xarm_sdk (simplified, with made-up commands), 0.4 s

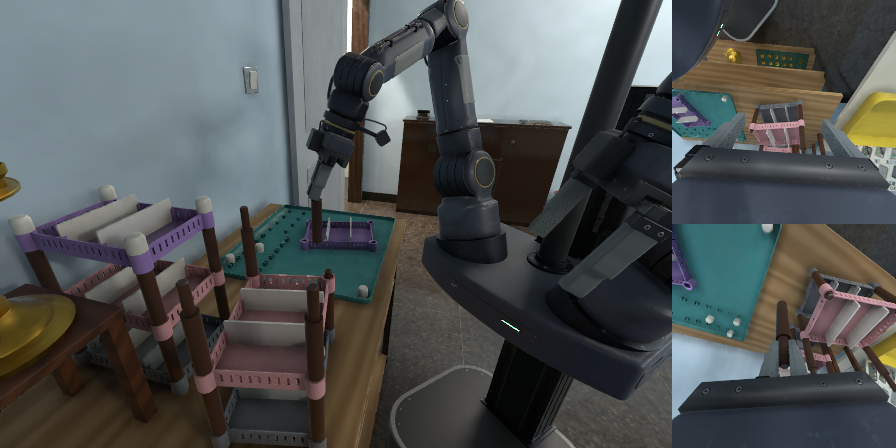R 437 -241 1058, 36 -10 -93, 26 97 0, 13. L 336 157 1104, 29 -29 -91, 71 70 0, 110. Base. Camera 683 299 1273, -43 -79 -43, -88 48 0
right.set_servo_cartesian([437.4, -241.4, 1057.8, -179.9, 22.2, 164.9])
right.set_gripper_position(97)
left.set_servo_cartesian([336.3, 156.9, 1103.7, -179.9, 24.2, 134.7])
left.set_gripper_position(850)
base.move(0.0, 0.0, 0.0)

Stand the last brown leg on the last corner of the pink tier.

right.set_servo_cartesian([462.0, -149.7, 1065.9, -180.5, 22.3, 166.2])
right.set_gripper_position(0)
left.set_servo_cartesian([336.7, 157.3, 1103.5, -179.9, 24.2, 134.7])
base.move(0.0, 0.1, 0.0)
